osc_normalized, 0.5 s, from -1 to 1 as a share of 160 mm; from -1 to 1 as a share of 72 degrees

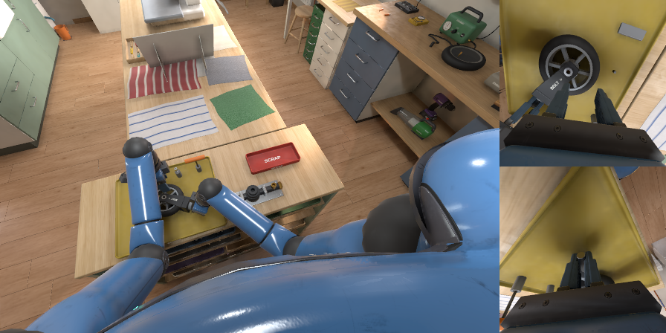R 436 83 36, 20 32 -93, -86 51 0, 13. L 544 183 107, 0 0 -100, 100 9 0, 48. Base. Camera 95 -21 840, 49 -16 -86, -31 -95 0

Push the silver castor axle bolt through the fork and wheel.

[0.000, 0.000, 0.000, 0.000, 0.000, 0.000, 1.00, 0.320, -0.178, 0.024, -0.003, 0.003, 0.725, 0.27, 0.000, 0.000, 0.000]
